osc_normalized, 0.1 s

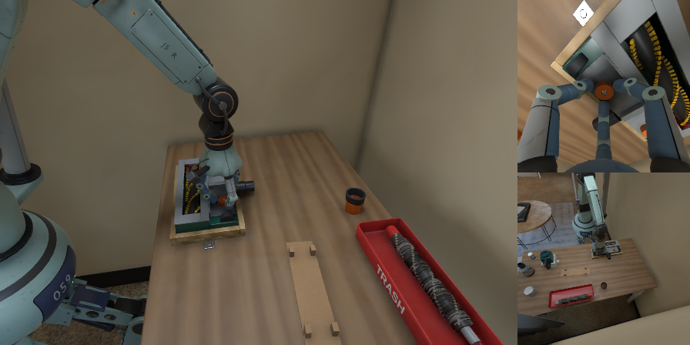R 391 136 57, 0 0 -100, -44 90 0, 35, tips 0 -26 146, 20 13 146, -23 13 147. Base. Camera 455 -423 517, 3 82 -57, 100 -4 -1

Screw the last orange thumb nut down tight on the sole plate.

[0.000, 0.000, 0.000, 0.001, 0.001, 0.311, 0.50, 0.000, 0.000, 0.000, 0.000, 0.000, 0.000, 0.000, 0.000, 0.000, 0.000, 0.000, 0.000]
